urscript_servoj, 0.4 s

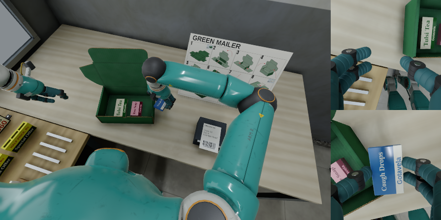R joints 86 51 -63 114 -104 97 15, 448 -117 130, 15 -7 -99, -43 -90 -1, 40, tips 0 -27 145, 12 29 147, -12 31 146. L joints 132 101 -118 135 -86 58 -30, 389 274 200, 28 -16 -95, 3 -98 18, 39, tips 0 29 145, 12 -28 147, -12 -28 147. Torso joints 461. Base. Camera 99 -154 706, 47 3 -88, 8 -100 1
servoj([1.4933, 0.8831, -1.1040, 1.9860, -1.8101, 1.6894, 0.2588]) # right
rq_move(175) # right
set_thumb([0.000, -0.027, 0.145]) # right
set_index([0.012, 0.029, 0.147]) # right
set_middle([-0.012, 0.031, 0.146]) # right
servoj([2.3101, 1.7634, -2.0590, 2.3615, -1.4945, 1.0113, -0.5231]) # left
rq_move(176) # left
set_thumb([0.000, 0.029, 0.145]) # left
set_index([0.012, -0.028, 0.147]) # left
set_middle([-0.012, -0.028, 0.147]) # left
set_torso([0.461])
set_base([0.000, 0.000, 0.0000])

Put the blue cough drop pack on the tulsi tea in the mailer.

servoj([1.6076, 0.5686, -1.1673, 1.7705, -1.8491, 1.6630, 0.0740]) # right
rq_move(204) # right
set_thumb([0.000, -0.019, 0.143]) # right
set_index([0.012, 0.018, 0.145]) # right
set_middle([-0.012, 0.028, 0.145]) # right
servoj([2.3095, 1.7645, -2.0593, 2.3615, -1.4943, 1.0100, -0.5247]) # left
rq_move(175) # left
set_index([0.012, -0.028, 0.146]) # left
set_base([0.000, 0.000, 0.0004])
